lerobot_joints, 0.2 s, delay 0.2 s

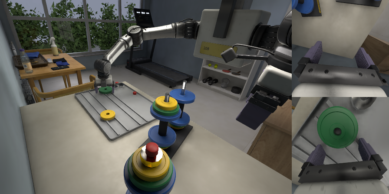R joints 81 42 -113 62 91 -69 -37, 598 -426 40, -9 -15 -98, -86 52 0, 94. L joints 100 50 -97 78 105 -86 -54, 606 348 308, 2 -17 -99, -99 -14 0, 94. Torso joints 382. Base. Camera 977 397 479, -59 -65 -48, -76 65 6
{"right_j1.pos": 81.0, "right_j2.pos": 42.3, "right_j3.pos": -112.7, "right_j4.pos": 62.1, "right_j5.pos": 91.0, "right_j6.pos": -69.2, "right_j7.pos": -36.9, "right_grip.pos": 100, "left_j1.pos": 100.4, "left_j2.pos": 50.1, "left_j3.pos": -97.4, "left_j4.pos": 78.2, "left_j5.pos": 104.6, "left_j6.pos": -86.3, "left_j7.pos": -54.1, "left_grip.pos": 100, "t1.pos": 382.3, "forward.pos": 0.0, "left.pos": 0.0, "turn_left.pos": 0.0}

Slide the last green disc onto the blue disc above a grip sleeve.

{"right_j1.pos": 80.3, "right_j2.pos": 45.5, "right_j3.pos": -112.5, "right_j4.pos": 63.7, "right_j5.pos": 90.1, "right_j6.pos": -68.2, "right_j7.pos": -38.2, "right_grip.pos": 100, "left_j1.pos": 100.4, "left_j2.pos": 50.1, "left_j3.pos": -97.4, "left_j4.pos": 78.2, "left_j5.pos": 104.6, "left_j6.pos": -86.3, "left_j7.pos": -54.1, "left_grip.pos": 100, "t1.pos": 382.3, "forward.pos": 0.1, "left.pos": 0.0, "turn_left.pos": 0.0}
